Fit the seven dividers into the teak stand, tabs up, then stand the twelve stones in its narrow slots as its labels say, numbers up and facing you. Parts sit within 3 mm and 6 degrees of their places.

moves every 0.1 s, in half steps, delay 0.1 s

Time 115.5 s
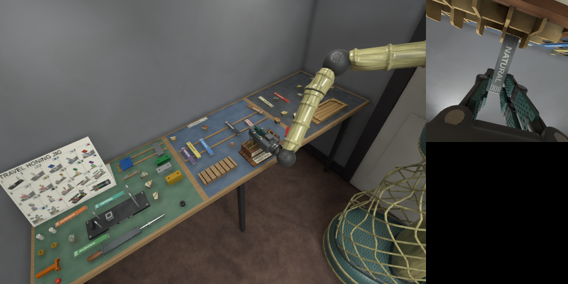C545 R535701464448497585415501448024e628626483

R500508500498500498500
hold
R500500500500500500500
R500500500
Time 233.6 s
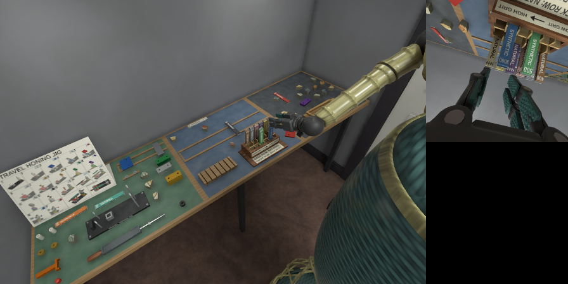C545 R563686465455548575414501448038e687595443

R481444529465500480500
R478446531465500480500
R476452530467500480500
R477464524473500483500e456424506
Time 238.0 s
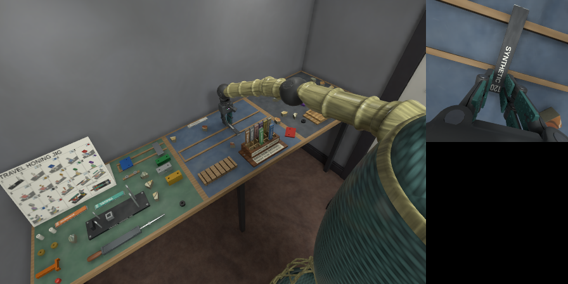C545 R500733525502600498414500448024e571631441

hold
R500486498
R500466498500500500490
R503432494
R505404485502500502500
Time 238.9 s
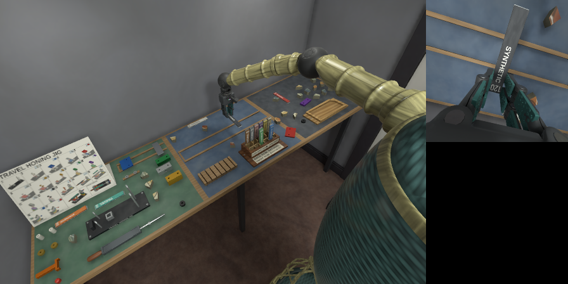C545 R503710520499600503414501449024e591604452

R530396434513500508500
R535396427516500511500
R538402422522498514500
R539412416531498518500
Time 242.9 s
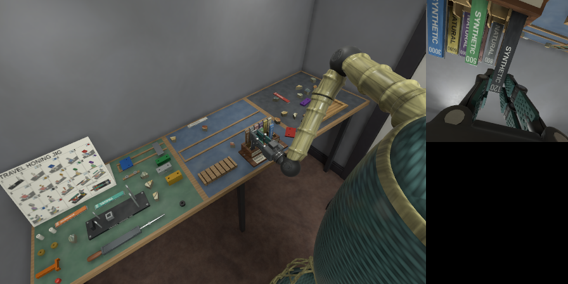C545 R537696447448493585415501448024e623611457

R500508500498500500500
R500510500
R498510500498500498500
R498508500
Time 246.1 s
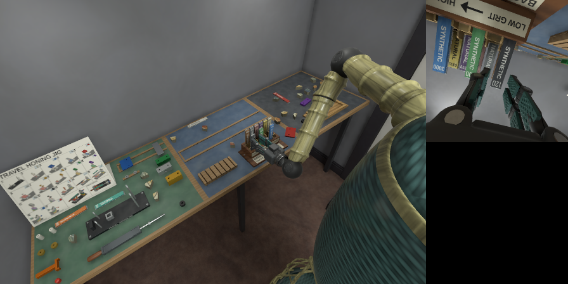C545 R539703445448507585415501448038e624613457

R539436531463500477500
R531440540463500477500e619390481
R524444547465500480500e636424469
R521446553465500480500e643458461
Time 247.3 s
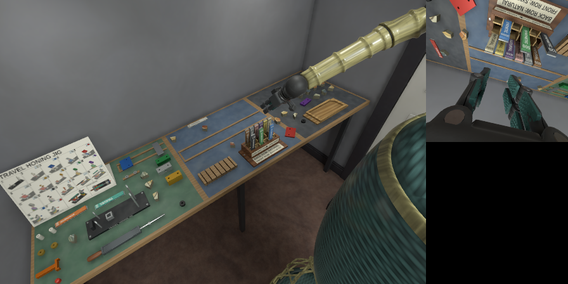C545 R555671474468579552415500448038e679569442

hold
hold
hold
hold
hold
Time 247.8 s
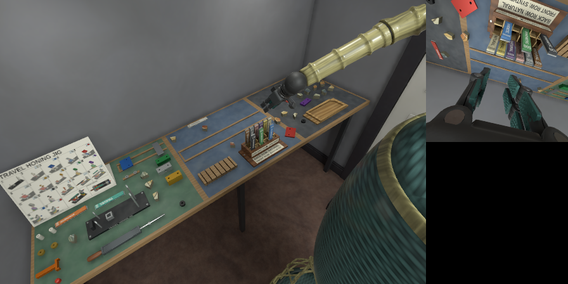C545 R555670474469581550415501448038e678567441

R498500498
R494502497e487490502
R491502494e477476502
R487504494500498502500e469464501
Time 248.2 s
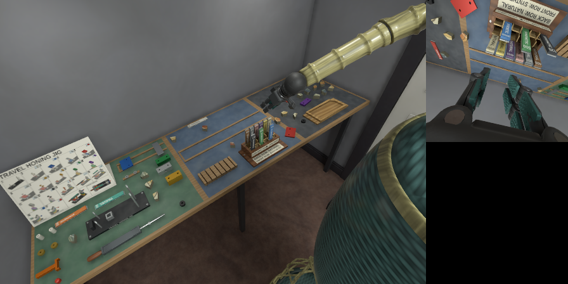C545 R554671474469581550415500448038e677566442

R485504491e462454499
R487504492e454446498
R489504492500498500500e448438495
Re445432490
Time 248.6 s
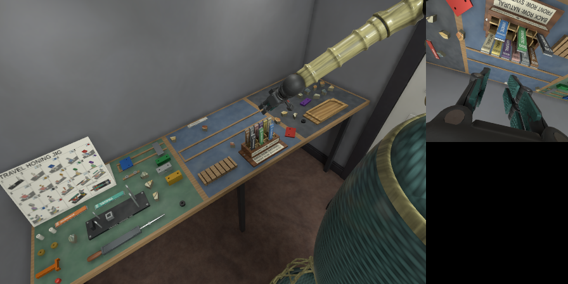C545 R552672473468580550415500447038e669557442

R502500498e446430486
R508496501e448434483
R509494504500502498500e453438481
R511494504e457448480
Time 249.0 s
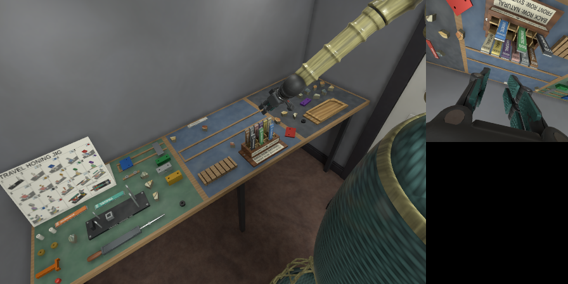C545 R552672473468580550416500446038e658543439

R511494504500502498500e467456482
R509494504e476468486
R506496503e485482493
hold
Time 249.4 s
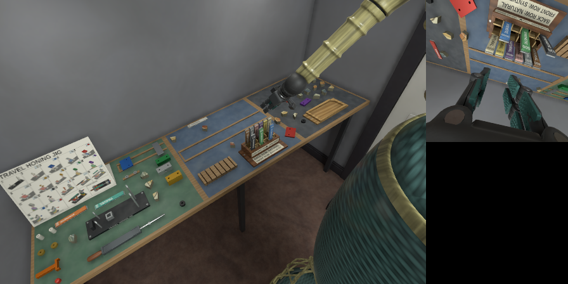C545 R555670474469580551415500447038e651534435

hold
hold
hold
B498500502
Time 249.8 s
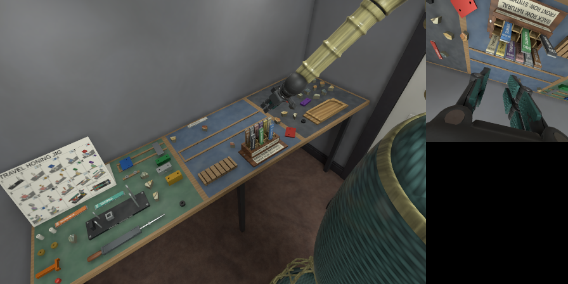C545 R555670474469580551415500447038e651533435

B489500511
B476500524
B468499533
R500492490 B469499533
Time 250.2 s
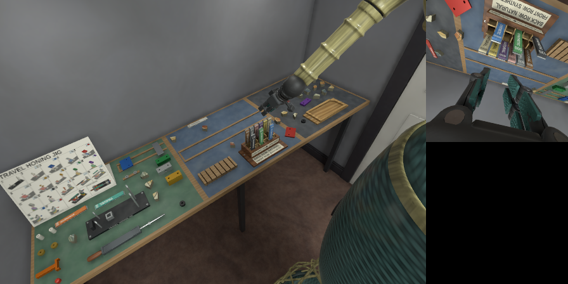C545 R550671468467581549418500443038e649533433

B480500520
R499506506 B495500509
B507500509
B514500518
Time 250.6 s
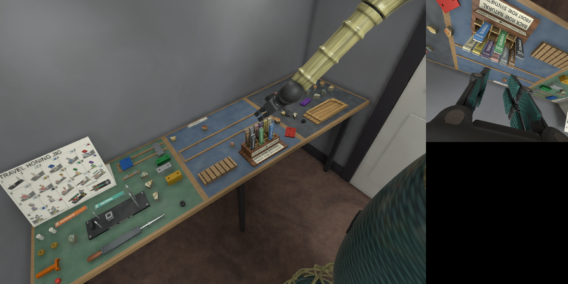C545 R544670459464580548421501439038e643533429

R494498497 B521500529
R491496492 B528501538
B534501547
B540502554
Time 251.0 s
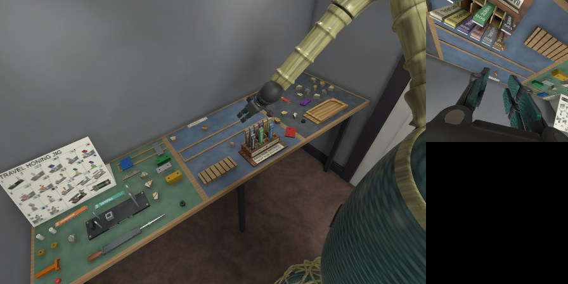C545 R518670459459580544427500431038e624533438

R496502501 B545502562
B549503567
B553503573
B556504577
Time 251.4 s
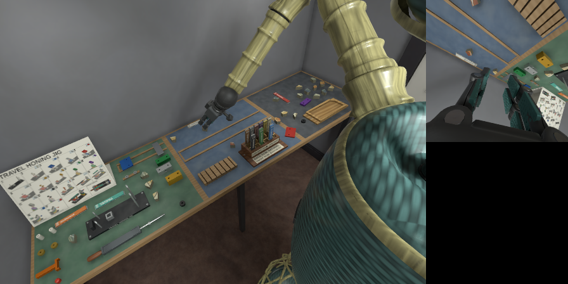C545 R468670453452580535442500419038e578533451

B558504580
R495498493 B559504580
B559504580
B558505581
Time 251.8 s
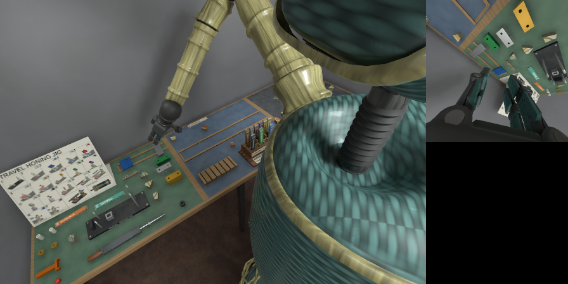C545 R408671431445580522463500407038e516533456

B557504578
B554504572
B551504569
R505496497 B547503564
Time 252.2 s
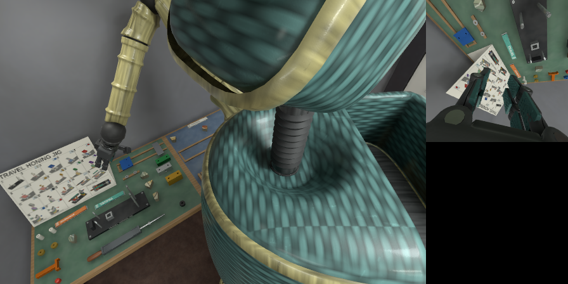C545 R357671397441581509485500401038e456533446

B542503556
B536502550
B530502540
R506498503 B524502531
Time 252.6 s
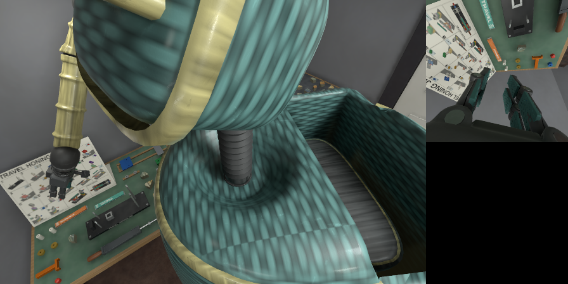C545 R326671365441581500502501400038e413533429

B517501522
R504496501 B509501512
R506494503
hold
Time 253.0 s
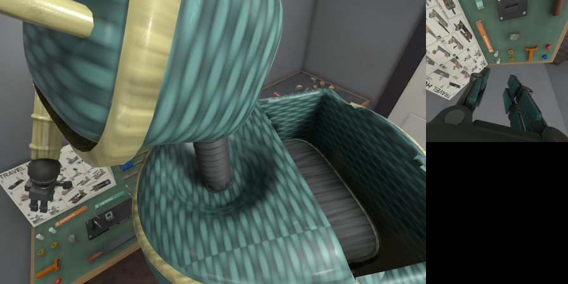C545 R317671354441581496507501400038e397533421

R504498501
hold
hold
R500500500500502500500
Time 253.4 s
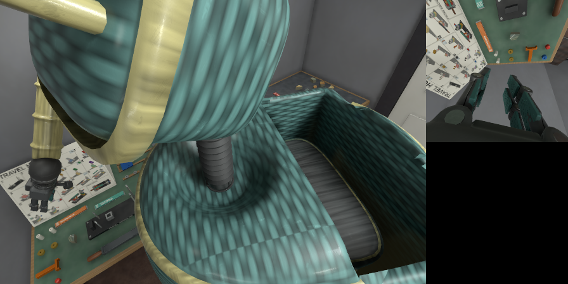C545 R317671354441580496508501400038e397533421

hold
R502498498500500500500
hold
hold
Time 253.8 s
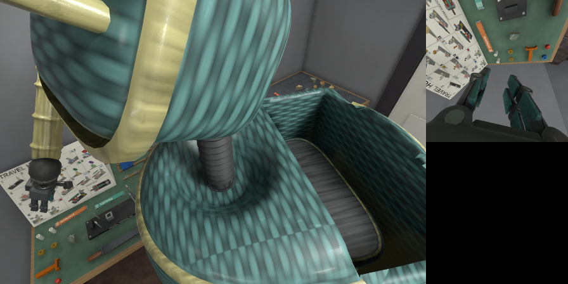C545 R318670354441580496507500400038e397533421

R493516507501494494500 B500500500
R483536513502488486500
R477550516503484482500e467490445
R472558517504482478500e458492429
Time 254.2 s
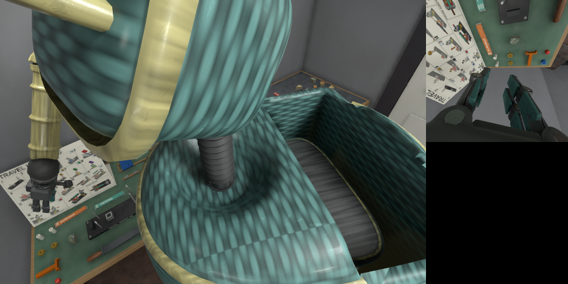C545 R315676356446584494513501401038e394532417

R472560521504482476500
R476554520505484481500
R477544514505486485500
R481540515505486485500
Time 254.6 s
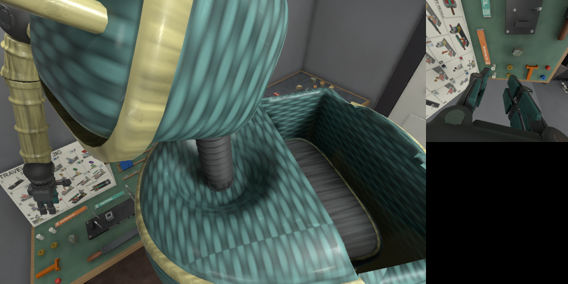C545 R309688361461591490526501403038e384529395

R481538517507486485500e449510343
R479542517507486485500
R469562523510480479500e442566370
R460584531513474472500e434602382
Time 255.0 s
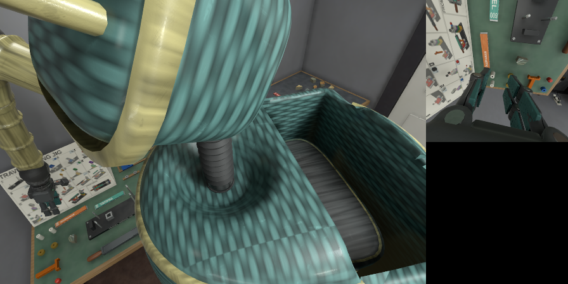C545 R304697364473596490537501407038e373532364

R455594535518472469500e437622409
R457594537519472471500
R468572531516476478500
R480548519513484486500
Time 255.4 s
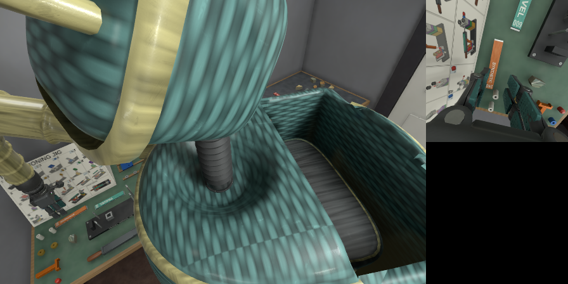C545 R295717372496600499556501417038e360556343

R488522508507492493500
hold
hold
hold
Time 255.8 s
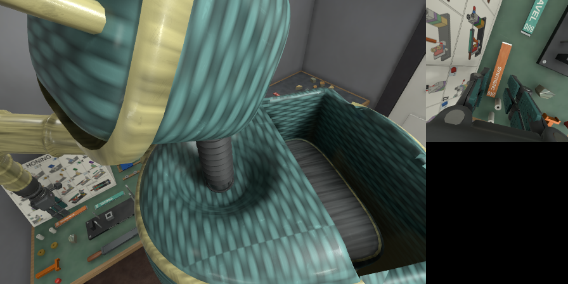C545 R293721373501600503560502420038e357568338

hold
hold
R491510492500500502495
R478524484
R466544474
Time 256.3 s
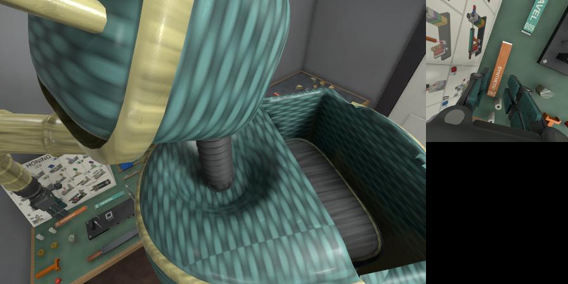C545 R292722373500600503560502420038e356568338

R463554469
R474550477
R490534490
R498516498
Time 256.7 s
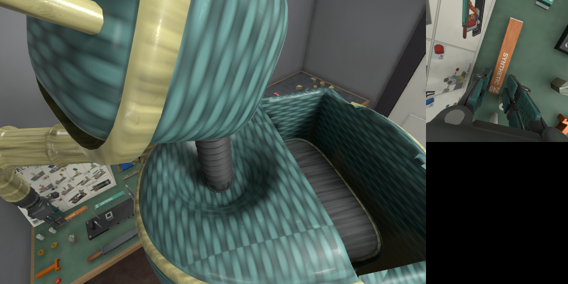C545 R285732367501600503560502420033e354580335

hold
R500500500
hold
hold
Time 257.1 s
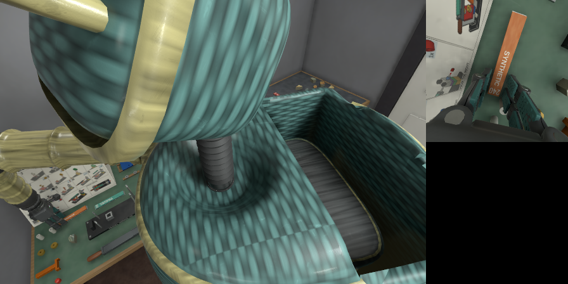C545 R285735367500600503560502420033e354583336

hold
R502498502
hold
hold
hold
